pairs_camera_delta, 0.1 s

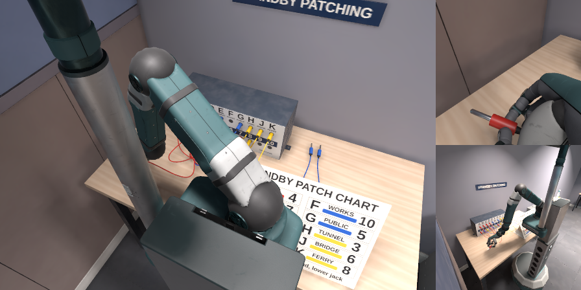R -334 59 1090, -60 62 51, 2 -62 78, 2, tips 18 34 106, 18 57 109, 7 45 62. Base. Camera 963, -5 -65 -76

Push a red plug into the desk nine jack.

position x=+43 y=-35 z=-23 rotation rx=-9.3 ry=+8.6 rz=+9.7 grip=-2 thumb thumb_x=+1 thumb_y=+16 thumb_z=-9 index index_x=+4 index_y=-19 index_z=-13 middle middle_x=+0 middle_y=+0 middle_z=+0 | base forward=+0 left=+0 turn_left=+0.0
